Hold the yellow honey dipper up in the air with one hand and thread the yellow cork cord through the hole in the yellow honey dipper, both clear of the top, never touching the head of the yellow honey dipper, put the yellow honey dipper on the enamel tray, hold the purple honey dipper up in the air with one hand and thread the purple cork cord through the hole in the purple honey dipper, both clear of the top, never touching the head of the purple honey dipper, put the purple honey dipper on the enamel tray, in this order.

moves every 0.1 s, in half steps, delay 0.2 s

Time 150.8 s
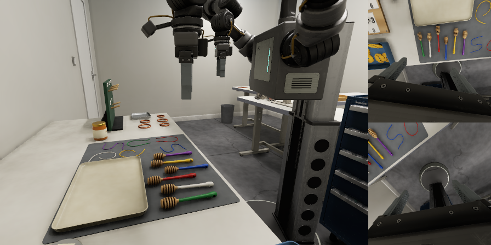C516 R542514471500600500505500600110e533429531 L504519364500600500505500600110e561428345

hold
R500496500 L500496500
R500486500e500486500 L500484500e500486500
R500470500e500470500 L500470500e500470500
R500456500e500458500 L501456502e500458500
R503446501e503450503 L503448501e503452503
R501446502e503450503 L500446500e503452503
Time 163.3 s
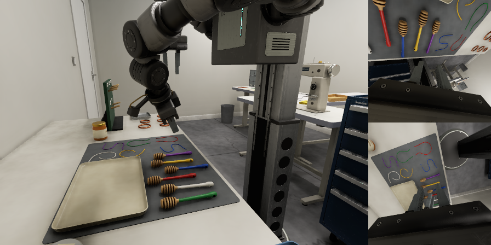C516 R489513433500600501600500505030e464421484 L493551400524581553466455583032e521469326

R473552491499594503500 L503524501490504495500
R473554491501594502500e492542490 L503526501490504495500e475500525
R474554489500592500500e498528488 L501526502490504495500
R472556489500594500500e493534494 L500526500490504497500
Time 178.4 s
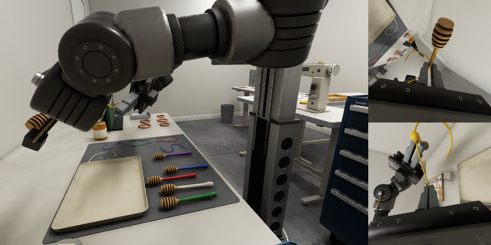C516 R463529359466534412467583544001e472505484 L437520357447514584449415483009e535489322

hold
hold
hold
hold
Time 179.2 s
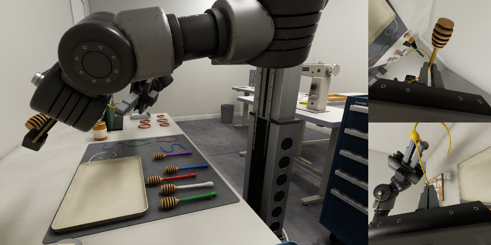C516 R463529359467534412467583544001e472505484 L437520357447514584449416483009e535489322

hold
hold
hold
hold
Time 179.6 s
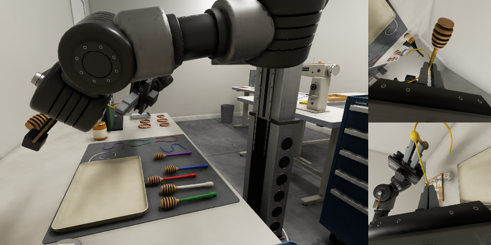C516 R463529359466534412467583544001e472505484 L437520357447514584449416483009e535489322

R500500500502500499529
hold
hold
hold
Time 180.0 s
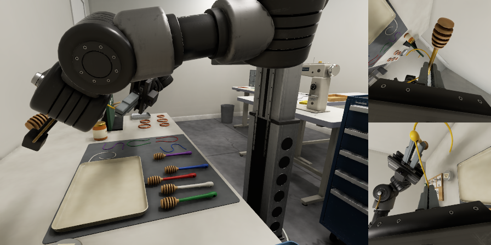C516 R463529359467534412468583545001e472505484 L437520357447514584449416483009e535489322

hold
hold
R502498506
R512494519e491498514
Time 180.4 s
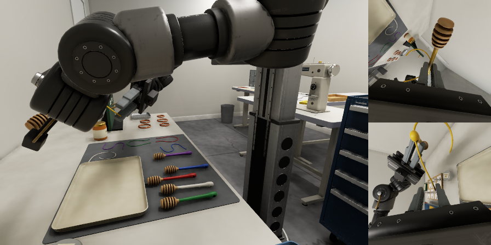C516 R463529359467534412468583545030e472505484 L437520357447514584449416483009e535489322

R518492536500502500500e486502529 L501502502
R520494557499508498500e487512544 L505510507493502494500
R511504573500516496500e492522550 L511520511489506487500
R486522580503530490500e501528547 L518530514483508483500
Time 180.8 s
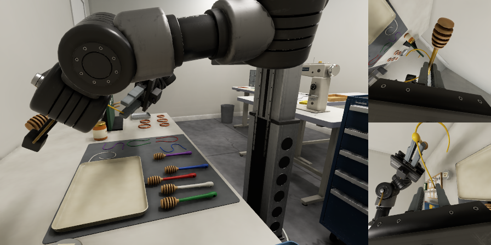C516 R466528365465535413469583546030e470506489 L438521358448516584448416484009e535489322

R465538580505544485500e509532535 L524542518477508479500e489482500
R454548580505550481500e513530527 L529550521472510472500
R453550583507550478500e511528524 L535556523469512469500
R453552585510548477500e514528525 L535556523468512467500
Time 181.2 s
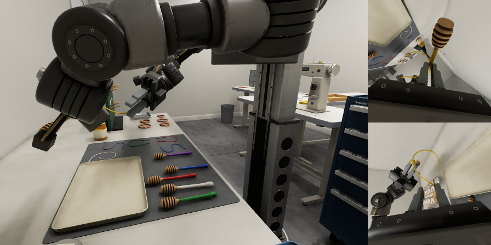C516 R462534382447541426491584553030e471512498 L442529361457536583436423500009e533485322

R457550583511546474500 L535554523468512467500
R457552583513546472500 L535556523465512466500
R460550580514544469500 L537556522464512469500
R464548578513542467500 L536554520464510469500
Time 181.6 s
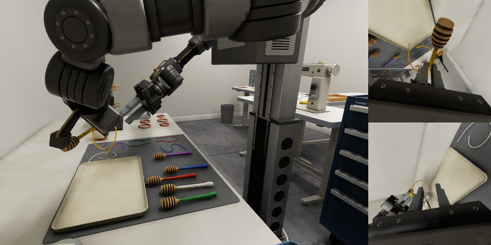C516 R453545399435557449524579557030e476520503 L450541365475563574421443522009e528480324

R466548578512538465500 L537554518464508469500
R467548575514536464500 L535556519464508469500
R469548574513534463500 L530562512468508472500
R471548574515532460500 L516576496475508480500
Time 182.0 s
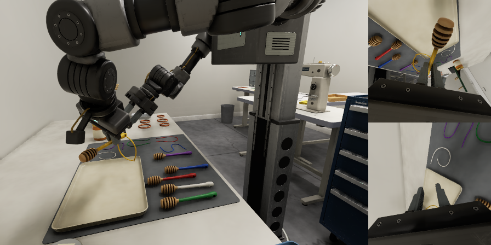C516 R446554415441576472557564552030e489531505 L457553369495583556413468539009e520478330

R472548573514530458500 L503588480483504485500
R475546568512528459500 L492590469
R478544564511526457500 L485582467e450532575
R480540564509524458500 L488568475498500501500e458532579
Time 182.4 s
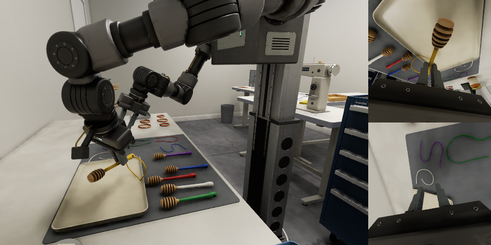C516 R441564430462592489582539542030e499537500 L459570366507589545412484545009e510482343

R483536560508522460500 L490550485e467532571
R486530553508520465500 L493536494
R488524541506516470500 L497522499
R491516527505512479500 L499510498
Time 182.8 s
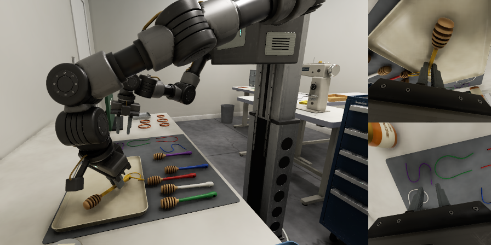C516 R437571441486599498594514531030e500536495 L457580363507589545412484545009e504487355

R496512519503506486500
hold
L501500502
R498500501
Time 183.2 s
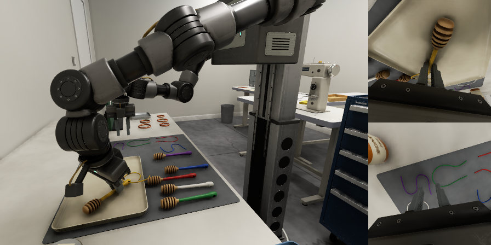C516 R436574447500600500597500524030e498533492 L457582362506589545412484545009e503490358

R498500501500502500500
L500500500500500500513
hold
hold
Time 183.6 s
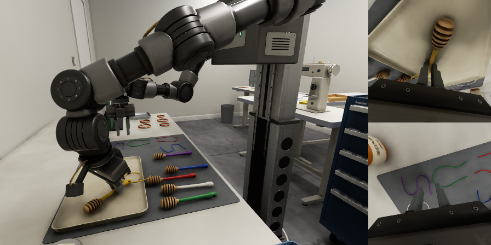C516 R436574447500600500597500523030e497533492 L457582362506589545412484545009e503490358

hold
hold
hold
hold
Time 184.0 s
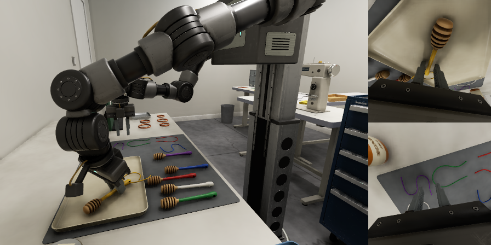C516 R436574447500600500597500523030e497533492 L457583362506589545412484545022e503490358

hold
hold
L502484499
L506468500
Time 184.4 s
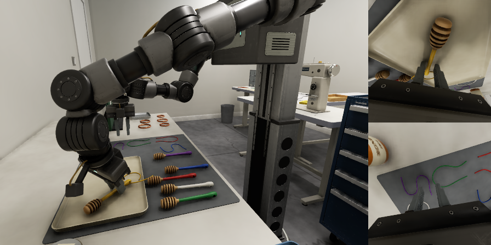C516 R436574447500600500597500523030e497533492 L457583362506589545412484545022e503490358

L511448500500502500500
L518438508500506500510
L533446535498516501500
L548462563498528501500e543482438
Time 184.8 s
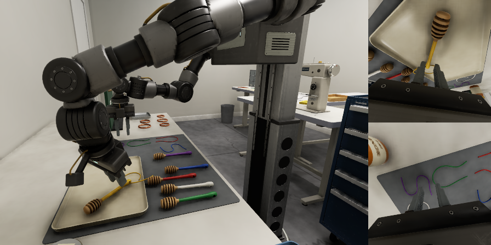C516 R436574447500600500597500523030e497533492 L458575363507589544412484545022e505486351

L556482583498534501500e527488464
L559492591498536501500
L560500595500538500500e498502501
L559502591499538498500e488496513
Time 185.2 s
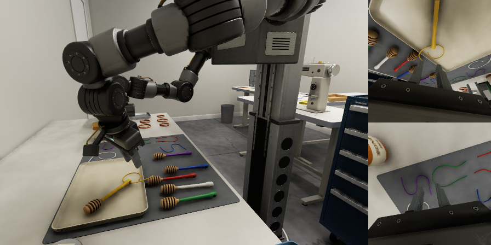C516 R436574447500600500597500523030e497533492 L469569378515591539425484564032e514483338

L560502593501538497500e479500523
L557502592501536497500e477506530
L556506588501536497500e471500537
L552514585503534497500e469502542
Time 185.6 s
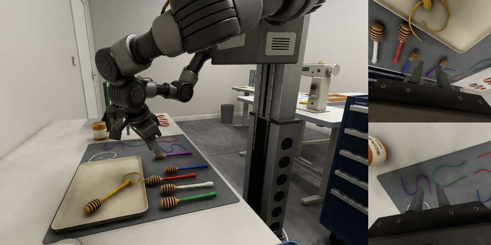C516 R436574447500600500597500523030e497533492 L482569396526591534445485582032e511483342

L546518570503528497500
L538518558504524499500
L527514543502518499500
L520510531502512499500
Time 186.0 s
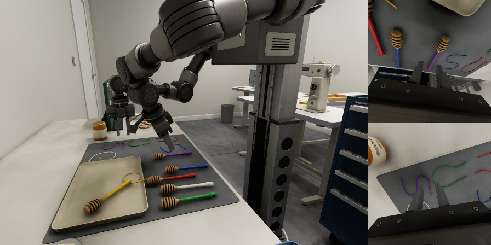C516 R436574447500600500597500523030e497533492 L491572411534590529463484592032e505485350

L510504515
L504502505500502500500
L500500500
hold
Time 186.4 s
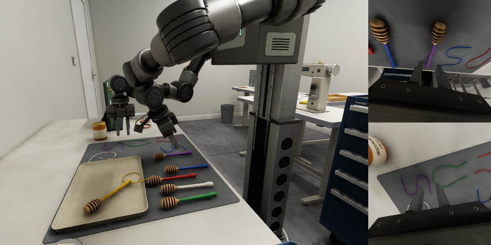C516 R436574447500600500597500523030e497533492 L494574415535589527468484593032e504487353

hold
R497516499500500500484 L504512505500500500490
R494532496 L509526507
R494542496 L514536509499498498500
R494544496500502500500 L515538511
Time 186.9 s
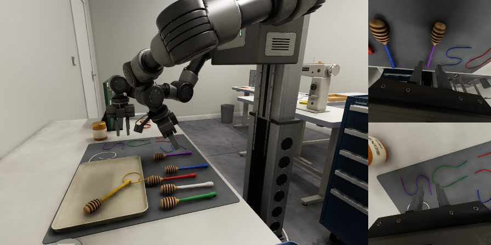C516 R435575447500600500597500523030e497533491 L494574416535589527468484594032e504487353

R495540498 L513534512
R497528499 L512526508
R500514500 L506514504
L503504501
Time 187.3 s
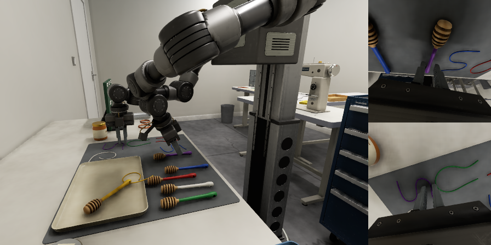C516 R434585446500600501597499522014e497532490 L498582418536589527468484593022e506493356

hold
R502502499500500500486 L500500500500500500478
L500500500
hold
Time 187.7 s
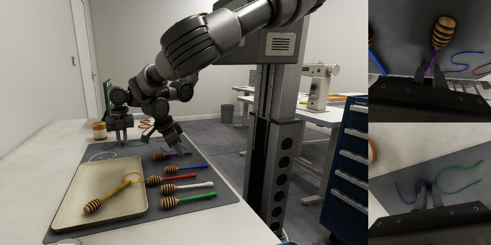C516 R434586446500600500597500522014e498532490 L498583418536589527468484593022e506494356

hold
hold
hold
R500484500 L500486500
R500462500 L500472500
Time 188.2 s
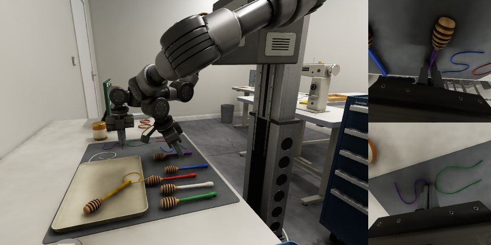C516 R434586446500600500597500522002e498532490 L498584418536589527468485593009e506494356

R499438498497496503500 L499456498
R499422498495490508500 L497446499502498499500e498464479
R500404494491482516500 L490432495506494498500
R498394490487474522500 L484424491507490495500
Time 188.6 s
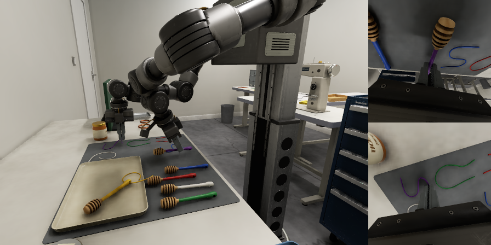C516 R434574446497600498597503526002e497533491 L498575418535589528467484593009e505489353

R499388486487468527500 L477418485509488495500
R499386481486466529500e507504497 L470416484510486494500
R500384477487464533500e509500490 L465418481510484492500e502442471
R503384473487464537500 L462420478510484492500e501430474
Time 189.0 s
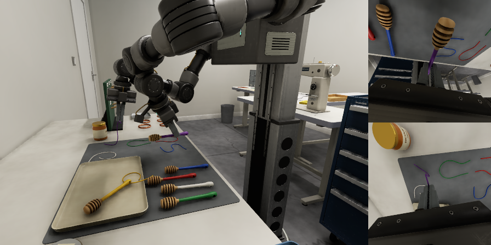C516 R434552443480597487587524544002e498534493 L493559415536586536459480589009e506481346

R505386468488462541500 L456422474510486494500
R508390465491462542500 L452426471510486494500
R509396458493464543500 L449430468510486492500
R511404455495466547500 L445436468510486492500e490444502
